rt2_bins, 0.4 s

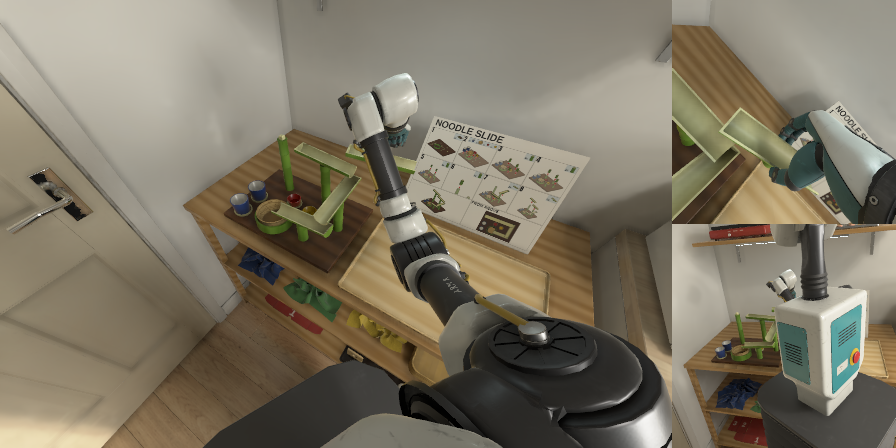R 540 -442 1047, 0 1 -100, 71 -71 -1, 38, tips 15 19 124, 24 71 126, 7 72 126, -10 42 56, -22 41 51. Base. Head -29 47. Camera 78 -43 1450, 57 -32 -75, -48 -88 1

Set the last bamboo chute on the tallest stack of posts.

0 189 162 153 128 127 124 194 128 128 128 128 128 128 128 128 128 128 128 128 128 128 128 128 128 128 128 128
